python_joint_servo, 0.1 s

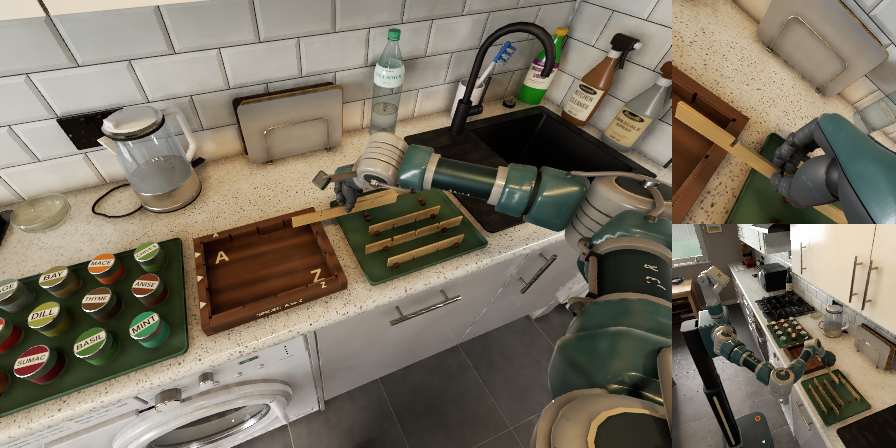R joints 70 59 -80 103 -130 60 -128, 591 -227 997, -1 0 -100, 100 1 -1, 0, tips 15 40 124, 24 55 125, 7 54 126, -10 43 57, -22 41 51. Torso joints 788. Base. Head -20 49. Camera 127 -32 1506, 62 -22 -75, -34 -94 0
arm.servo_j([1.215, 1.030, -1.390, 1.799, -2.265, 1.043, -2.241])
arm.gripper.move(0.000)
arm.move_thumb(0.015, 0.040, 0.124)
arm.move_index(0.024, 0.055, 0.125)
arm.move_middle(0.007, 0.054, 0.126)
arm.move_ring(-0.010, 0.043, 0.057)
arm.move_little(-0.022, 0.041, 0.051)
torso.move(0.788)
base.move(0.000, 0.000, 0.000)
head.move(-0.350, 0.848)

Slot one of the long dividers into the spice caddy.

arm.servo_j([1.216, 0.921, -1.394, 1.840, -2.338, 1.143, -2.120])
arm.move_thumb(0.016, 0.047, 0.122)
arm.move_index(0.023, 0.051, 0.124)
arm.move_middle(0.006, 0.051, 0.124)
arm.move_little(-0.022, 0.041, 0.052)
